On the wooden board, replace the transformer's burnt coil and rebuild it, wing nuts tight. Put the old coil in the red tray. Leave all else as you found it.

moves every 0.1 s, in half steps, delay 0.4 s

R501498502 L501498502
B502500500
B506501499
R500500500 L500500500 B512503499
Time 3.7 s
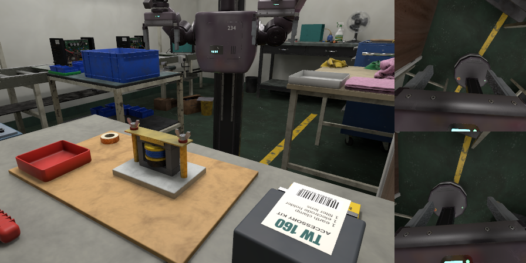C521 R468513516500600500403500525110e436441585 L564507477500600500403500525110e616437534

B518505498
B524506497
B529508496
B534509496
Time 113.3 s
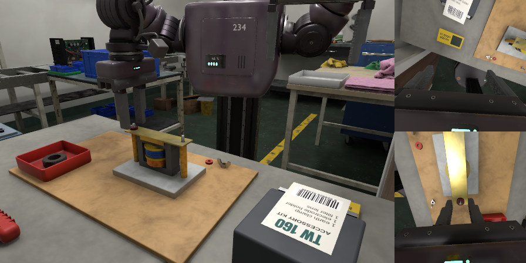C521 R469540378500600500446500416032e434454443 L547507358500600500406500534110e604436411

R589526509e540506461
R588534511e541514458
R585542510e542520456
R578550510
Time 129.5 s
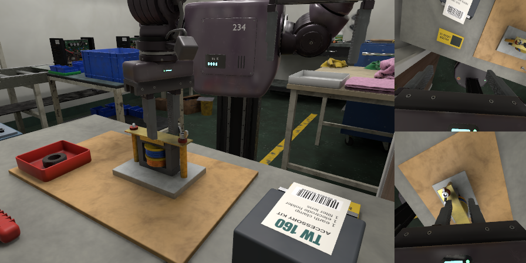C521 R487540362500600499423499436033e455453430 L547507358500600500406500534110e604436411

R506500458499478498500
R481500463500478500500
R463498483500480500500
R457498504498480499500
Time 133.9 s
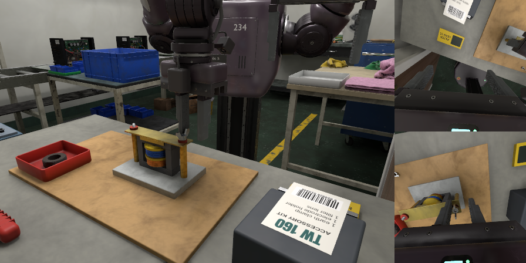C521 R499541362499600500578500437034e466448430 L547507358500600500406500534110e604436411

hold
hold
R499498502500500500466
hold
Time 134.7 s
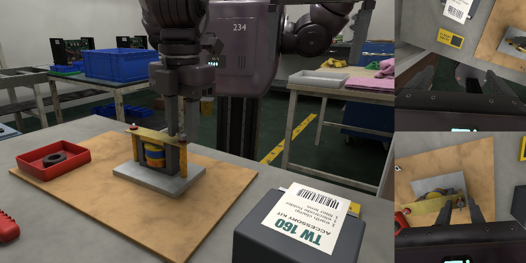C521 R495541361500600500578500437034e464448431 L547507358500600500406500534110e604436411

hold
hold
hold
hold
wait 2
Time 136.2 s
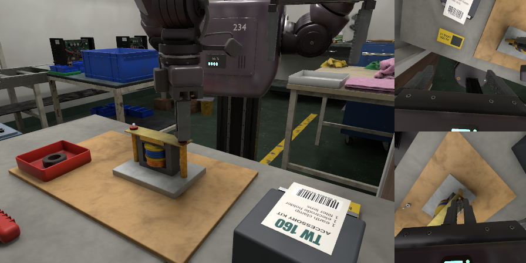C521 R495541361499600500524500403012e461452428 L547507358500600500406500534110e604436411

R499500502500608500500e503504497
R499500502500584500500
R499500502500540500500
R499500502500512500500
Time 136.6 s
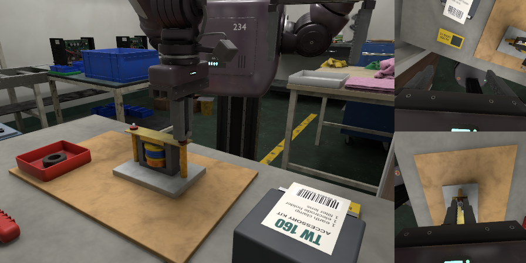C521 R495541361500600500438500422011e457456425 L547507358500600500406500534110e604436411

hold
hold
R499500502500504500523
hold
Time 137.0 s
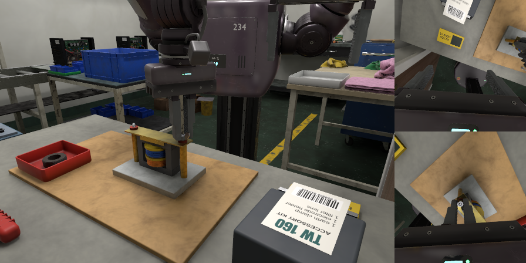C521 R495541361500600500410500457011e457457425 L547507358500600500406500534110e604436411

hold
hold
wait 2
R499486504e507490506
R499468504e517474515
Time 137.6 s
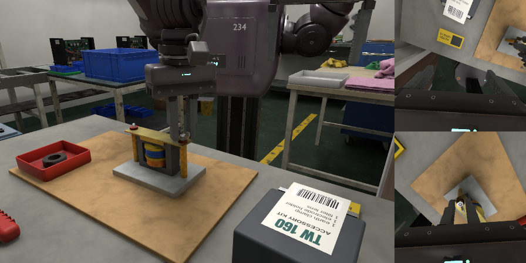C521 R495541361500600501409500459028e457457425 L547507358500600500406500534110e604436410

R496462507498492499500e515470519
R494472513500478500500
R491486516500468500500
R489494516500464500500
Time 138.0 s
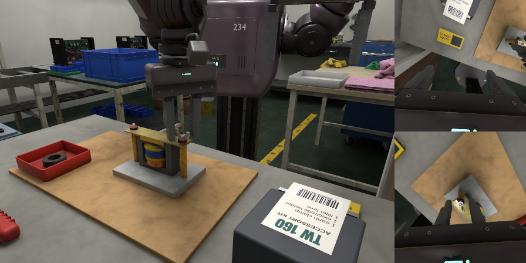C521 R495540361500600501409500459034e457456425 L547507358500600500406500534110e604436411

R489500518500464500500
R491500518500464500500
R492500521500464500500
R492502521500462500500
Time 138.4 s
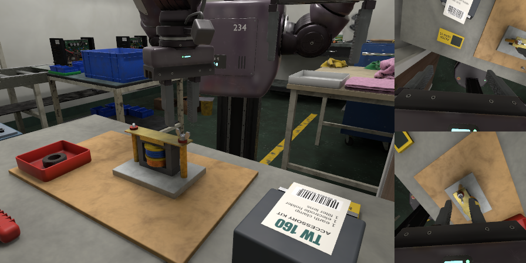C521 R495534363500600500414500449034e458451430 L547507358500600500406500534110e604437411

R491504518500462500500
R491504518500464500500
R491504518500464500500
R491504518500464500500
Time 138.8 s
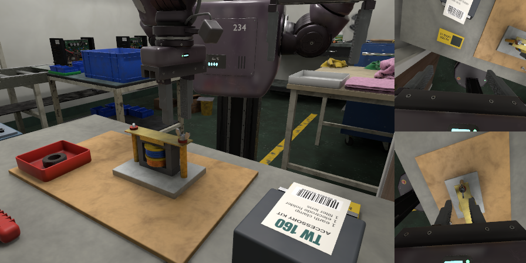C521 R493535366500600500434500425034e456449433 L547507358500600500406500534110e604437411

R491504518500464500500
R491504518500464500500
R493506519500464500500
R491506518500464500500
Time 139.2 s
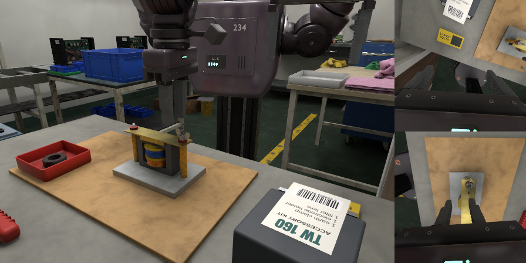C521 R491536370500600500458500409034e454447435 L547507358500600500406500534110e604437411

R491504518498464499500
R491504518498464499500
R491506518500464500500
R493508519500464500500e500492508
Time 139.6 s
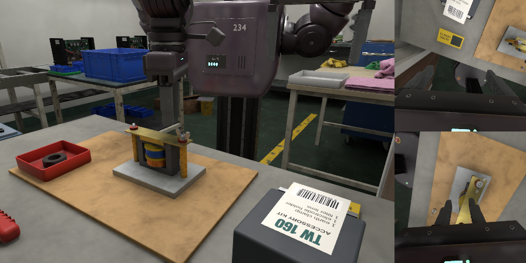C521 R489537373500600500482500402034e452445438 L547507358500600500406500534110e604437411

R493508519500464500500e499490510
R491506518500462500500e499494510
R491506518500462500500e497496510
R491506518500464500500e494498507
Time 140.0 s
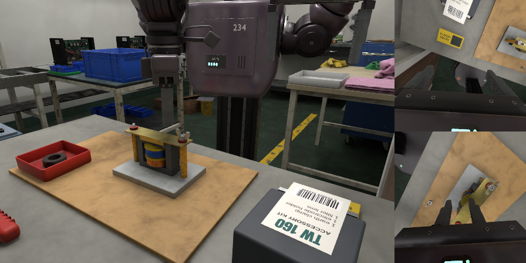C521 R487538377500600500513500401034e450444441 L547507358500600500406500534110e604437411

R491506518500464500500e491500504
R491508518500464500500e489504503
R493508519500464500500e481510501
R493508519500464500500e483510501
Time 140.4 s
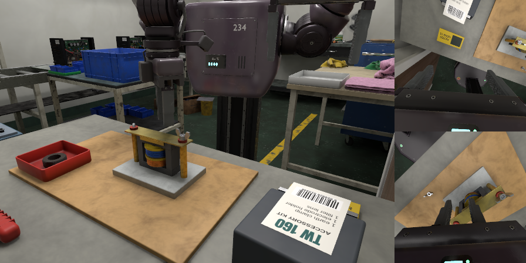C521 R485540380499600500538500407034e449442444 L547507358500600500406500534110e604437411

R491508516500464500500e491502504
R491508518500464500500e493500504
R493508519500464500500e483508501
R493508519500464500500e483510501
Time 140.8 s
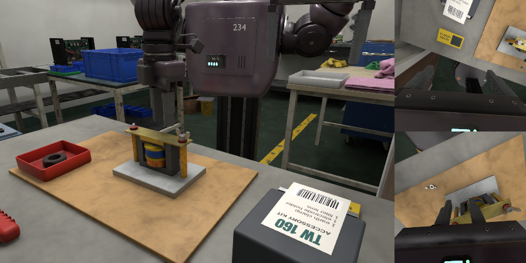C521 R484542384500600500565500424034e446442446 L547507358500600500406500534110e604437411

R491510518500464500500
R491510518500464500500e485510502
R493508517500464500500e480514498
R493508519500462500500
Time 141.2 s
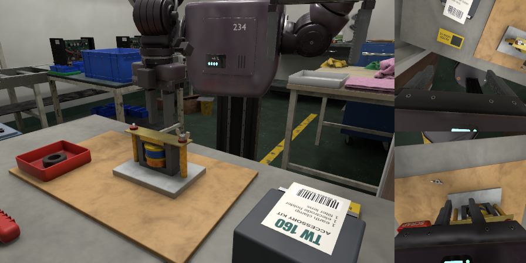C521 R482544387500600500582500442034e442443447 L547507358500600500406500534110e604436410

R491510518500462500500
R493510519500464500500e487510502
R493510517500464500500e481514501
R491510518500464500500e487508502
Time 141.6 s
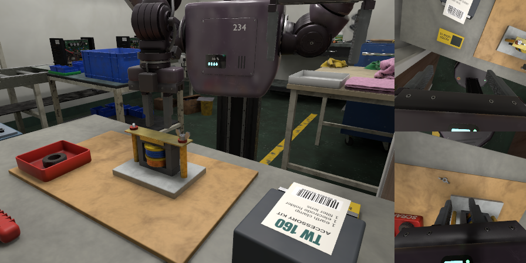C521 R480547391500600500596500471034e439445448 L547507358500600500406500534110e604436411

R491512518500464500500
R493512519500464500500e485512500
R493512517500464500500e480518498
R493512517500464500500
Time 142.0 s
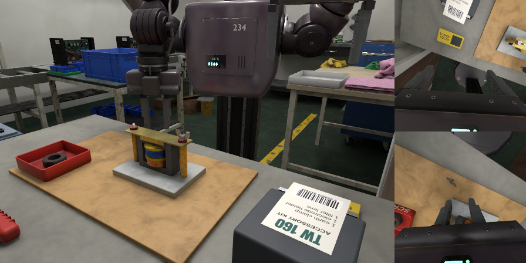C521 R479549394500600500600500496034e435447450 L547507358500600500406500534110e604437411

R491514518500464500500e487512502
R493514519500464500500e480522498
R493518517500466500500
R494522515500468500500
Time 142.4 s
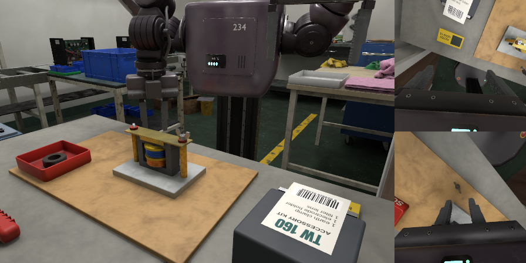C521 R476552398500600500596500527034e432449451 L547507358500600500406500534110e604436410

R495518511500478500500e487516494
R498508508500490500500
hold
hold
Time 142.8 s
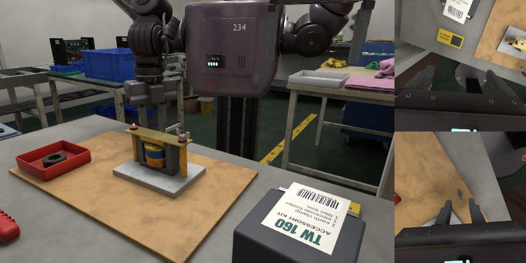C521 R475556402500600500585500552034e428452451 L547507358500600500406500534110e604437411

hold
hold
hold
R502500501
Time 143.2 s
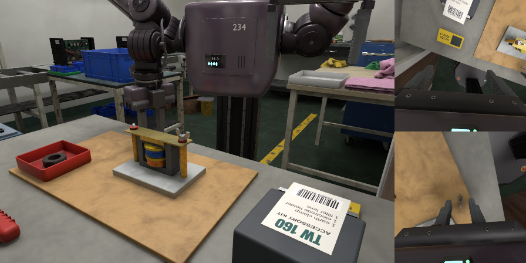C521 R474558403500600500579500561034e427454451 L547507358500600500406500534110e604436410

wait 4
R501498502500502500500
R501500502500516500500
R499500502500530500500
R499500502500536500500
R502498501500538500500
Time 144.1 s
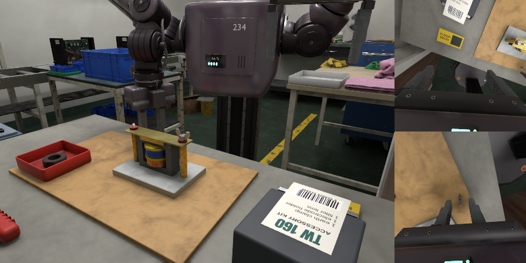C521 R474558403500600500579500561034e427454451 L547507358500600500406500534110e604436410

R502498501500538500500
R499500502500538500500
R499500502498536499500
R501500502498536499500
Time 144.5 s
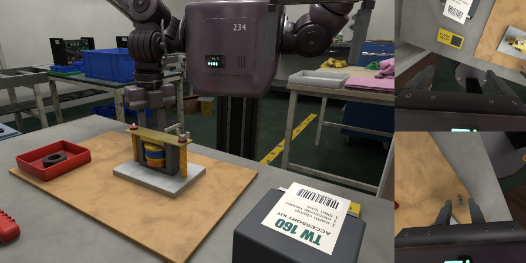C521 R474558403500600500588500548034e426455450 L547507358500600500406500534110e604436411

R501500502500536500500e503500497
R499500502500536500500
R499498502500538500500
R501498502500538500500
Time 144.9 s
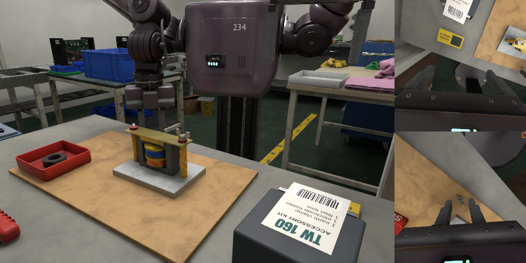C521 R474558403500600500598500521034e425457450 L547507358500600500406500534110e604436410

R499500502500536500500
R499500502500536500500
R502500501500538500500
R501500502500538500500
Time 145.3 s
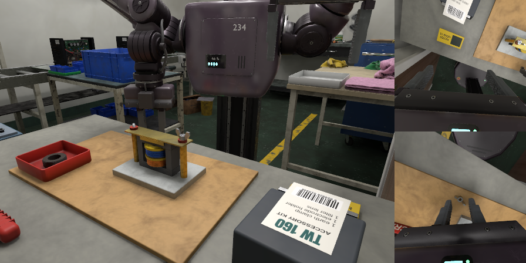C521 R474558403500600500599500489034e424457450 L547507358500600500406500534110e604437411

R499498502500536500500
R501498502500536500500
R501500502500536500500e504500495
R499500502499536502500
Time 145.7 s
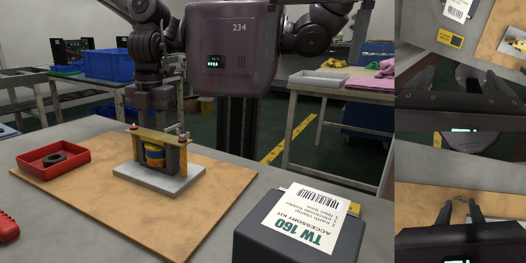C521 R474559403500600500592500461034e423459449 L547507358500600500406500534110e604437411

R499500502499536502500
R501500502500538500500
R499498502500538500500
R500498500500536500500
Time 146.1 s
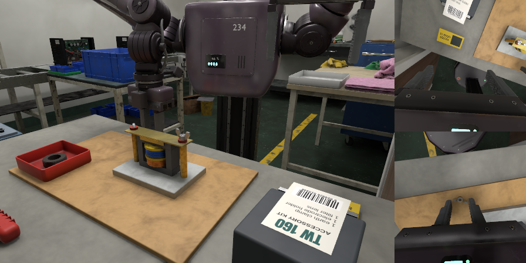C521 R474559403500600500577500436034e423460449 L547507358500600500406500534110e604436411

R502500501500536500500
R501500502500536500500
R499500502500538500500e501502498
R499500502500538500500
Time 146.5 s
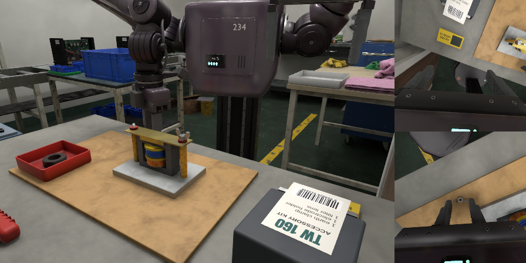C521 R474559403500600500556500417034e422461449 L547507358500600500406500534110e604436410

R501498502500536500500
R501498502500536500500
R500500500500536500500
R499500502500536500500
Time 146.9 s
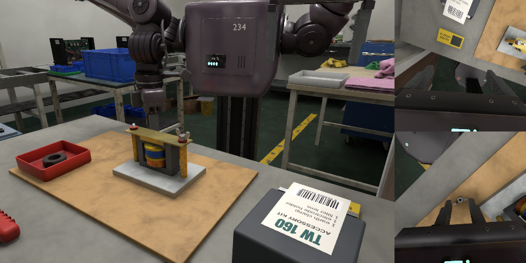C521 R474559403500600500533500406034e422463448 L547507358500600500406500534110e604436410

R501500502500538500500
R501500502500538500500
R501500502500536500500e501500498
R499498502500536500500
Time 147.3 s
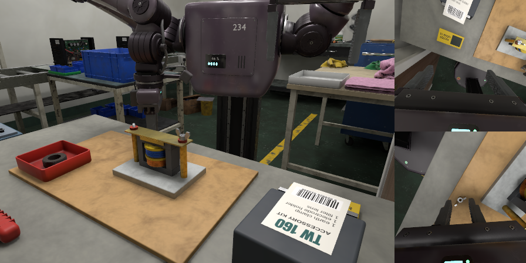C521 R474559403500600500505500400034e421464448 L547507358500600500406500534110e604436411

R499498502500536500500
R501500502500536500500
R502500501500538500500
R500500500500538500500
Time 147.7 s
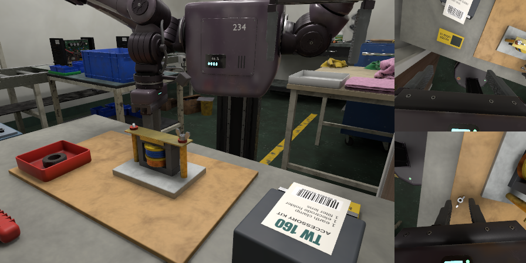C521 R474559403500600500473500404034e420465448 L547507358500600500406500534110e604436411

R499500502498536499500
R501500502498536499500
R501500502500534500500e503500497
R499504502500530500500
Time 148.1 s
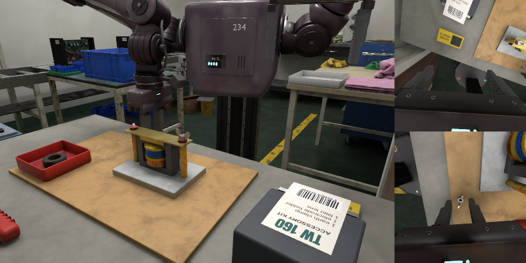C521 R474559403500600501447501415034e420466447 L547507358500600500406500534110e604436411

R499518502500518500500
R501528502
R501520502
R499506502
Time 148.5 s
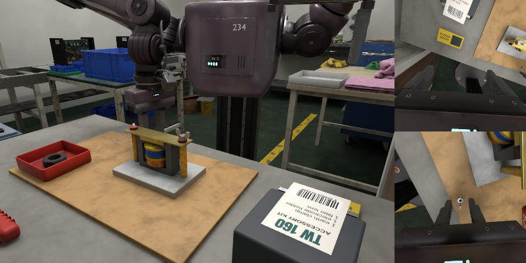C521 R474560403500600500428500431034e419467447 L547507358500600500406500534110e604437411

hold
hold
R501498502500500500466
hold
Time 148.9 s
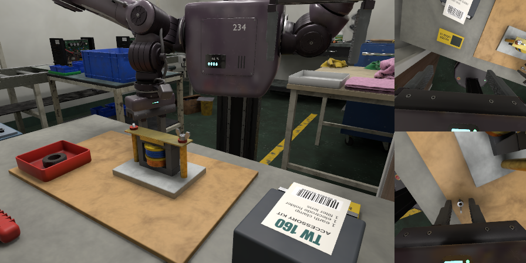C521 R474564403500600500420500440034e419470446 L547507358500600500406500534110e604437411

hold
hold
hold
hold
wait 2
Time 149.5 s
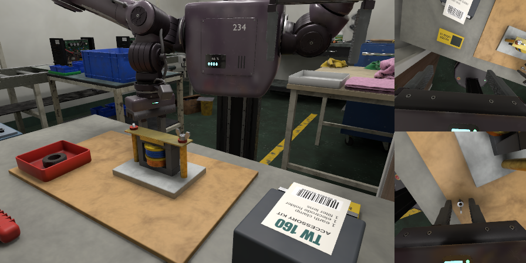C521 R474564403500600500420500439033e419470446 L547507358500600500406500534110e604437411

R500494500
R499470496499496502500
R499444489500488500500e513460514
R496434478500476500500e522444517
R494436469500468500500e524454509
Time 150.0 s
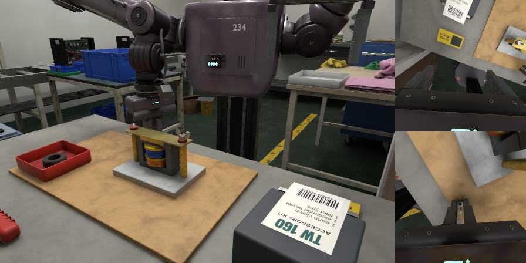C521 R474564403500600500420500439012e419470446 L547507358500600500406500534110e604437411

R494444463500464500500e523468500
R493454460500462500500
R492462462500462500500
R493464465500462500500
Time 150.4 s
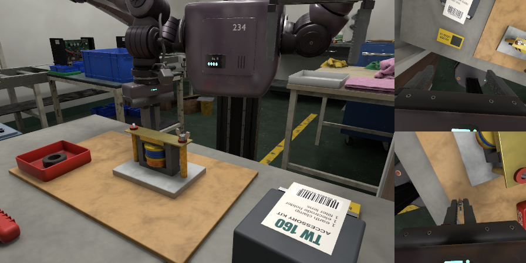C521 R474556401500600500425500434012e422462449 L547507358500600500406500534110e604437411

R493468465499464502500
R494472463498464501500
R494476463498462499500
R493482465500464500500
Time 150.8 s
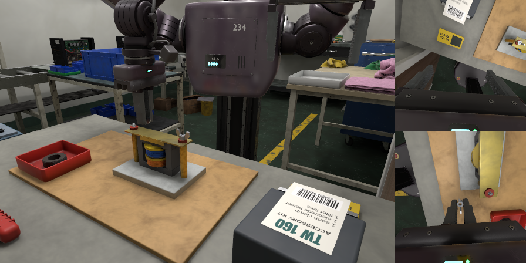C521 R472544391500600501449501414012e426456448 L547507358500600500406500534110e604437411

R494494471500470500500e525490484
R495506480500478500500
R496508491498488499500
R499506498498496499500
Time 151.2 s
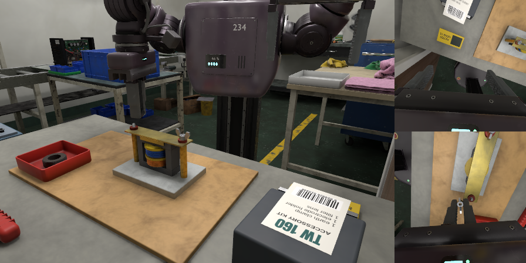C521 R471538384500600500472500404012e431453446 L547507358500600500406500534110e604436411

R499504502
hold
hold
hold
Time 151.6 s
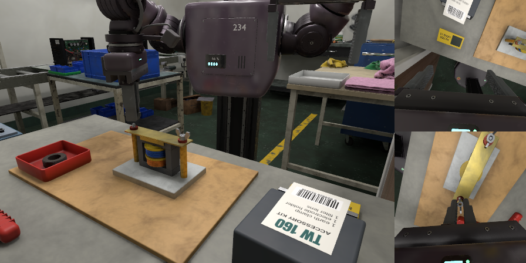C521 R469538378500600500493500400012e435452443 L547507358500600500406500534110e604437411

R501504504
R499508504
R499508502
R499506502500506500500
R501504502500544500500
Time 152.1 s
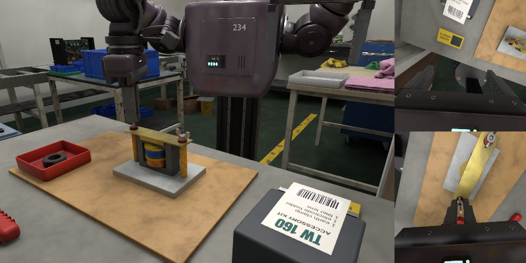C521 R469538378500600500493500400012e435452443 L547507358500600500406500534110e604437411

R501502502500584500500e496512491
R501502502500600500500e504502495
R501502502500604500500
R501502502500604500500e502502494
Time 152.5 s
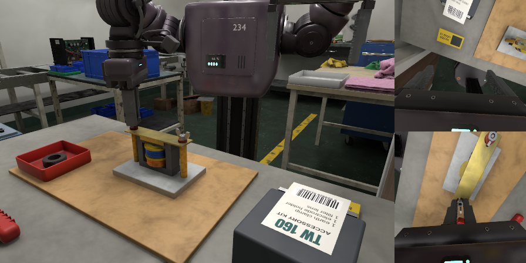C521 R469540378500600500491500400012e434453443 L547507358500600500406500534110e604436411

R501502502500598500500e503500497
R501502502500562500500
hold
hold
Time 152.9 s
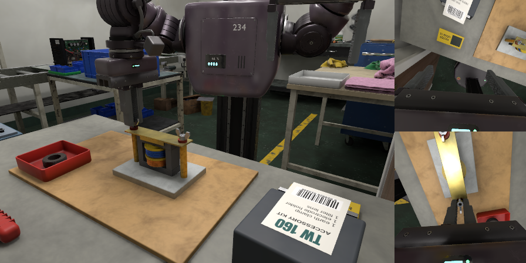C521 R469540378500600500429500429012e433455442 L547507359500600500406500534110e604437411

hold
R501502502500500500522
hold
hold
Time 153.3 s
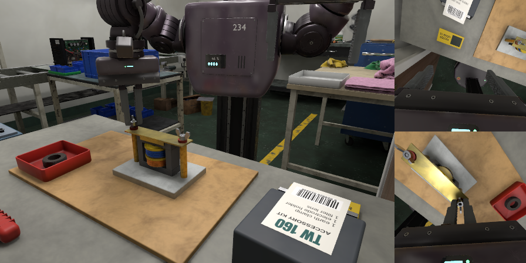C521 R469540378500600500405500469012e433455442 L547507358500600500406500534110e604437411

hold
R499500502
hold
R498496491500496500500
R499494468500486500500
R489496457500480500500
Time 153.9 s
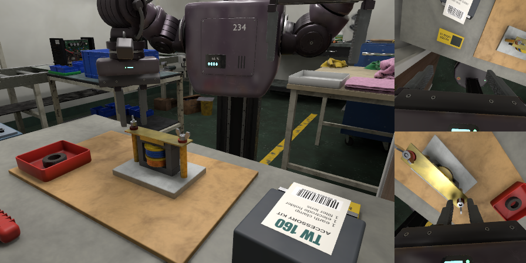C521 R469540378500600500405500469034e433455442 L547507358500600500406500534110e604437411

R474498466500478500500
R463500490500478500500
R461498514498480499500e489492518
R468498532498480499500
